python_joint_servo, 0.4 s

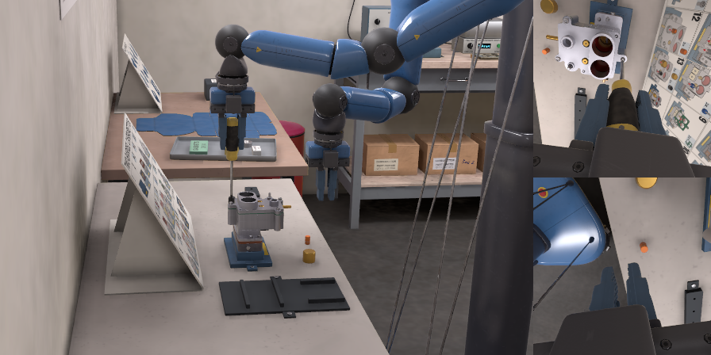R joints -25 -2 105 0 -103 -45, 388 -72 132, 0 -1 -100, 94 -33 0, 14. L joints -32 51 47 0 -98 102, 608 -116 266, 0 0 -100, 94 -34 0, 29. Torso joints 840. Base. Camera 1352 1521 746, -43 -85 -30, -89 45 2
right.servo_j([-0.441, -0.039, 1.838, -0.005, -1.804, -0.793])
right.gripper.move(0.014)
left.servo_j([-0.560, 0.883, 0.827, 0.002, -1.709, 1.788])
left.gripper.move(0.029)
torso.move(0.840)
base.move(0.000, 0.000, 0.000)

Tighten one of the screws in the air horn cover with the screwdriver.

left.servo_j([-0.560, 0.883, 0.809, 0.002, -1.691, 1.900])
left.gripper.move(0.000)
